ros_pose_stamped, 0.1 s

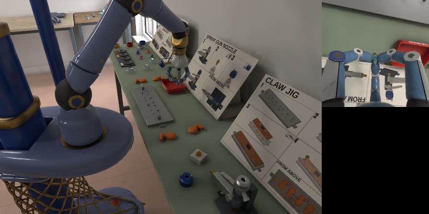R 398 360 102, -1 -1 -100, -5 100 -1, 13, tips 0 -16 131, 12 7 131, -12 7 131. Base. Camera 391 -610 605, -6 83 -55, 100 7 -1
pose: {position: {x: 0.3982, y: 0.3600, z: 0.1019}, orientation: {x: 0.024, y: -1.000, z: 0.006, w: 0.003}}
gripper: {position: 0.0128}
thumb: {thumb_x: 0.0000, thumb_y: -0.0156, thumb_z: 0.1314}
index: {index_x: 0.0116, index_y: 0.0071, index_z: 0.1310}
middle: {middle_x: -0.0121, middle_y: 0.0070, middle_z: 0.1310}
base: {forward: 0.0000, left: 0.0000, turn_left: 0.000}

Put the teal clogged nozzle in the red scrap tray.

pose: {position: {x: 0.3818, y: 0.4158, z: 0.0906}, orientation: {x: -0.006, y: -1.000, z: 0.006, w: 0.003}}
gripper: {position: 0.0000}
thumb: {thumb_x: 0.0000, thumb_y: -0.0083, thumb_z: 0.1270}
index: {index_x: 0.0016, index_y: 0.0002, index_z: 0.1230}
middle: {middle_x: -0.0032, middle_y: 0.0016, middle_z: 0.1243}
